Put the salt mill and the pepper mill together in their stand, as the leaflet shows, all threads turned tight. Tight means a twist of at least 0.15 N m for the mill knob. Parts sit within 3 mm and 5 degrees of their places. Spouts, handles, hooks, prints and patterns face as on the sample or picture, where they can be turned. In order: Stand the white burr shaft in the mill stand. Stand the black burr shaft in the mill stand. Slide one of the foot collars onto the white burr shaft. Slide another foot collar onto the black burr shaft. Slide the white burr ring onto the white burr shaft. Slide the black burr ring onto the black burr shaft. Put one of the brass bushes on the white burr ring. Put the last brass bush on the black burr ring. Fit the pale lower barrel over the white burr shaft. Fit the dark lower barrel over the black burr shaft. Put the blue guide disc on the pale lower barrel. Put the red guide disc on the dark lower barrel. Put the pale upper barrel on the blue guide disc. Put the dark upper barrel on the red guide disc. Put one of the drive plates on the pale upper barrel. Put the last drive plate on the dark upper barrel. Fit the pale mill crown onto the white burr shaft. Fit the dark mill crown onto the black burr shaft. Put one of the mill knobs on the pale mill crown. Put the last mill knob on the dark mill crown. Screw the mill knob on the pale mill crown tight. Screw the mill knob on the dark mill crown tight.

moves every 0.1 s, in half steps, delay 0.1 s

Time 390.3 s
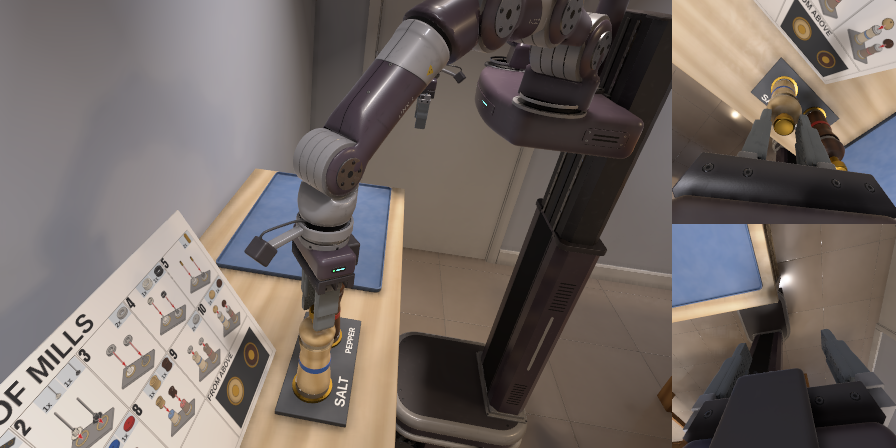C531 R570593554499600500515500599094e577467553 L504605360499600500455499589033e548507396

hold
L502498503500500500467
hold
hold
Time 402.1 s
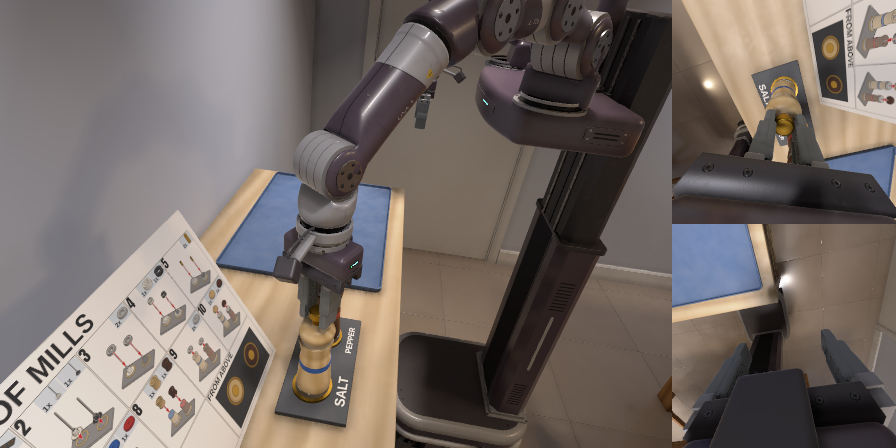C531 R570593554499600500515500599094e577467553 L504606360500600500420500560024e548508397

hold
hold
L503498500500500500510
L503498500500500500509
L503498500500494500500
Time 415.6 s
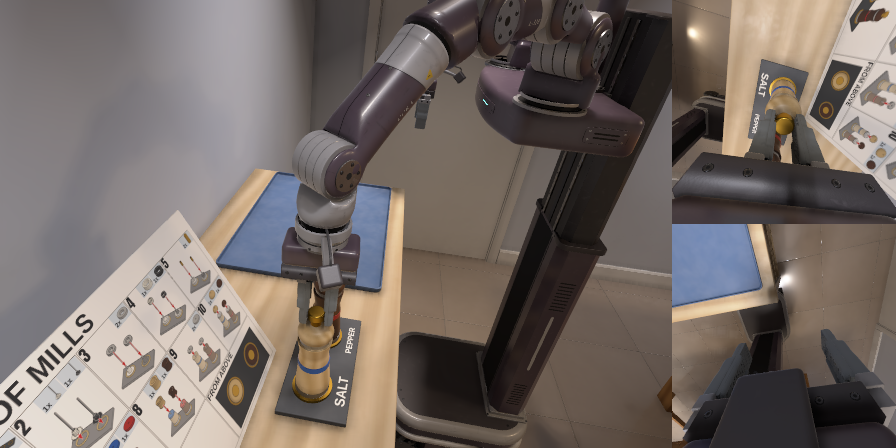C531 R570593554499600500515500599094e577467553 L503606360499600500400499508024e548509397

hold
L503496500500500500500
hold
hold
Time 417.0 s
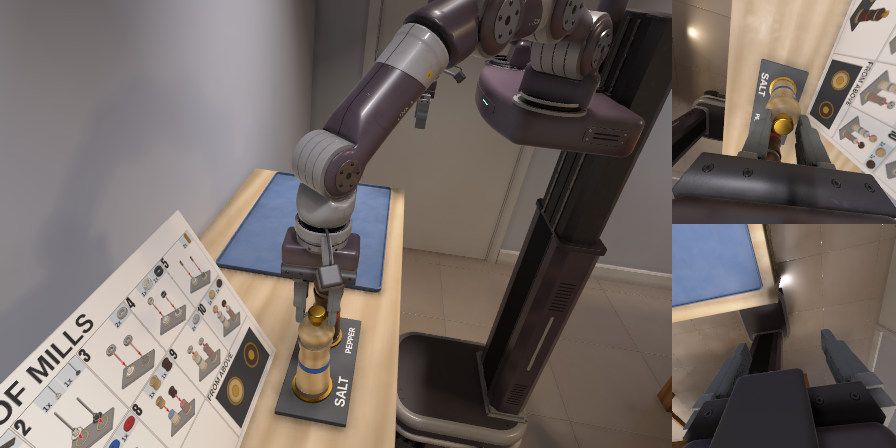C531 R570593554499600500515500599094e577467553 L503605360499600500400499508033e548509397

hold
L502488503498454501500
L504478502499406498500
L504472502500386500500
L501474502500388500500
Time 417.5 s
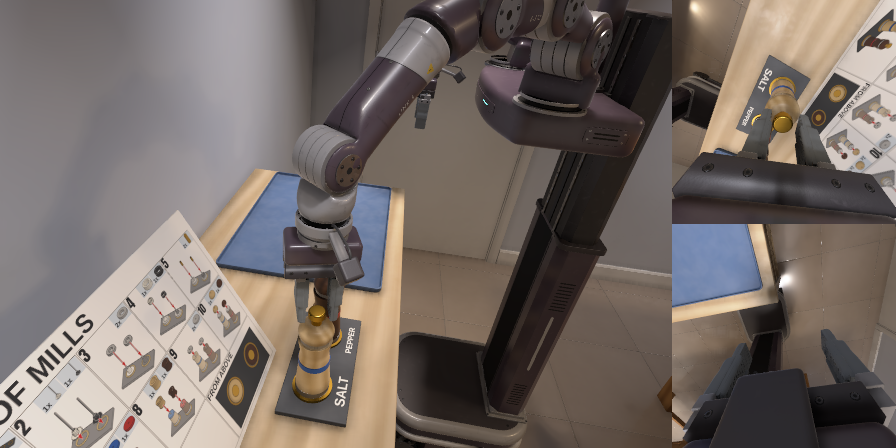C531 R570593554499600500515500599094e577467553 L504603360500600500407500464033e548506397

L502482503500388500500
L503492508500384500507
L506498515502386499500
L505496521500386500500
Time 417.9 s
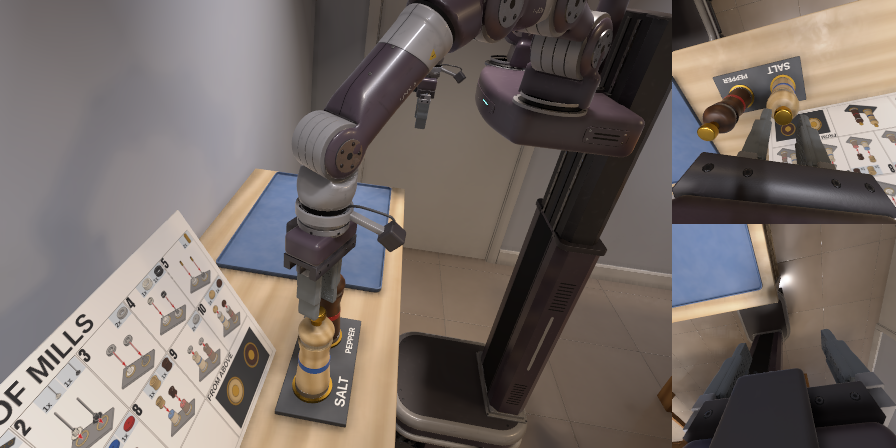C531 R570593554499600500515500599094e577467553 L504600360500600500456500410040e548504398

L506496525500386500500
L507498530500384500500
L509498533500386500500
L508498536500386500500
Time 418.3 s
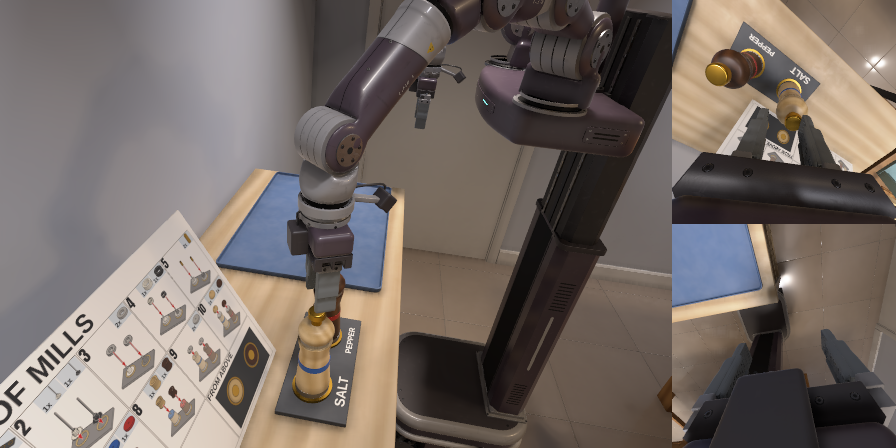C531 R570593554499600500515500599094e577467553 L504600365501600500539500408040e548501400

L510498537500386500500
L509496540502384499500
L508496539501386502500
L509498540501386502500
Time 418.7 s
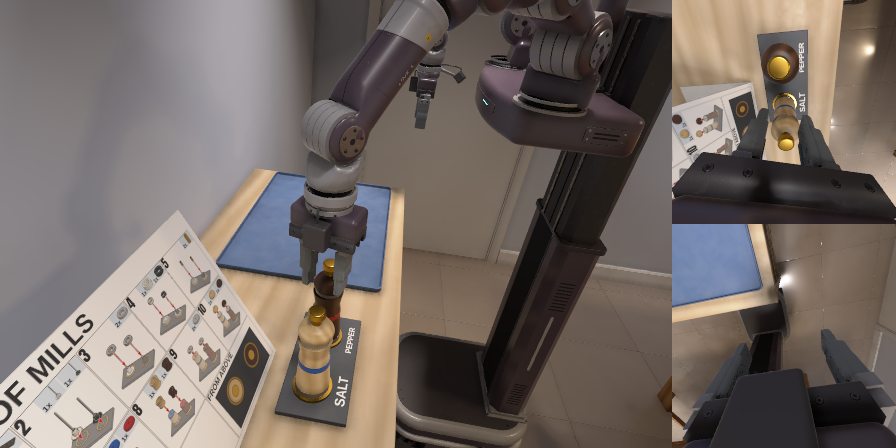C531 R570593554499600500515500599094e577467553 L506600373501600501595499469040e548497403

L508498539500386500500
L508496536500386500500
L507496534500386500500
L508498531500386500500
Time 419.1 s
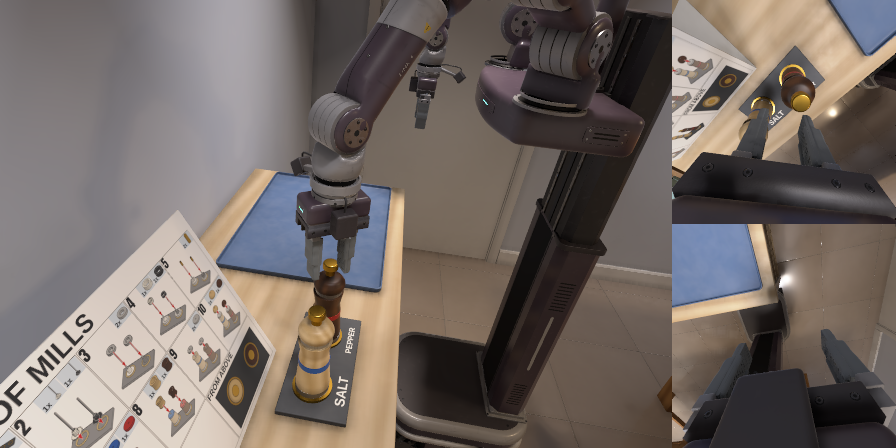C531 R570593554499600500515500599094e577467553 L507600382500600501580500560040e548492408

L506498525500384500500
L505496521501386502500
L504498517500386500500
L504498509500394500500
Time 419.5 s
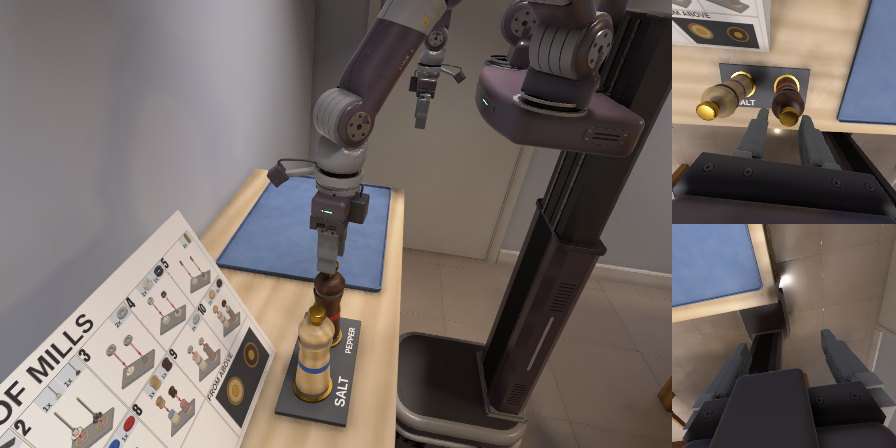C531 R570593554499600500515500599094e577467553 L508600386499600501517499599040e548490410

L503498505500434500500
hold
L501498502500498500500
hold
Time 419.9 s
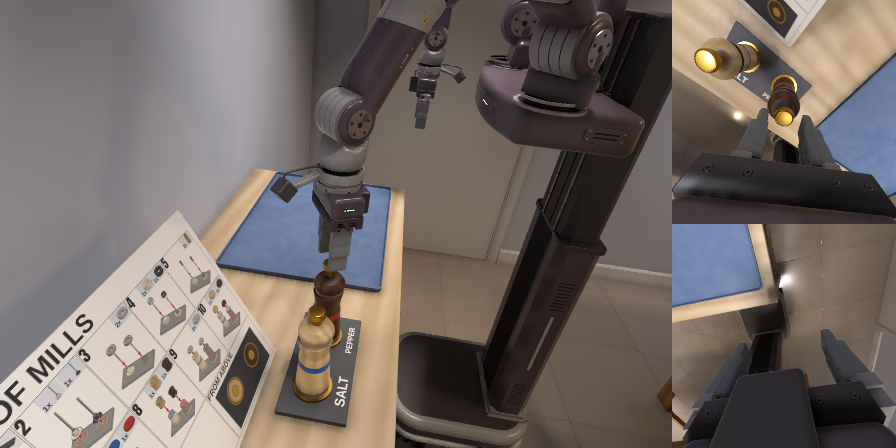C531 R570593554499600500515500599094e577467553 L508600387499600500467499594040e548490411

L503498500500500500496
L503504500
L501512502
L501514502
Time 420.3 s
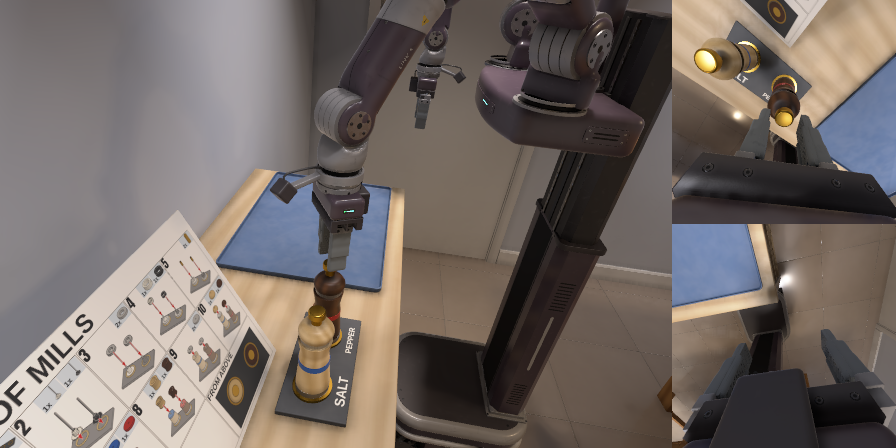C531 R570593554499600500515500599094e577467553 L508601387500600501467499594036e547490411

L501512502
L503510500500500500500
L503506500
L503502500
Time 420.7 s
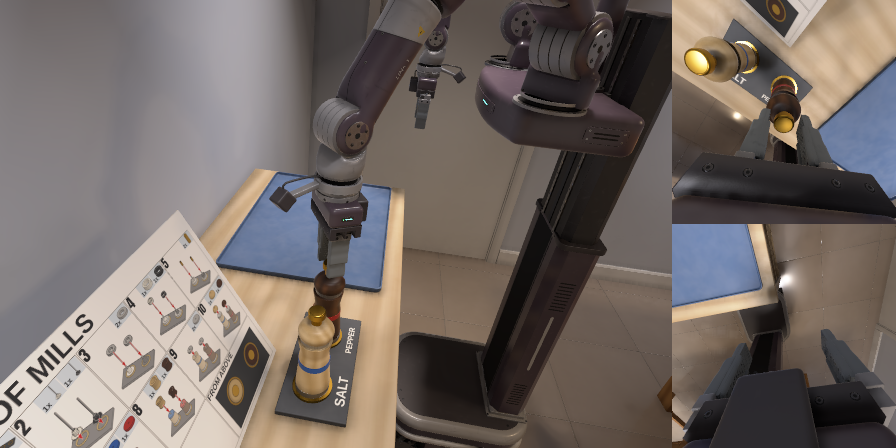C531 R570593554499600500515500599094e577467553 L508604387500600501467499594036e546493410

hold
L502498503500500500464
hold
hold
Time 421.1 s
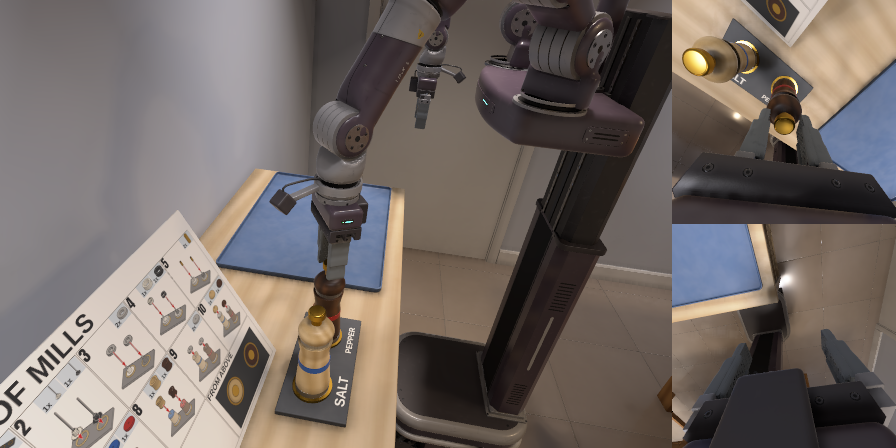C531 R570593554499600500515500599094e577467553 L508604387500600501467499594025e546493410

L503498500
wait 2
L501500502500546500500
L501500502500592500500
L503502500500610500500
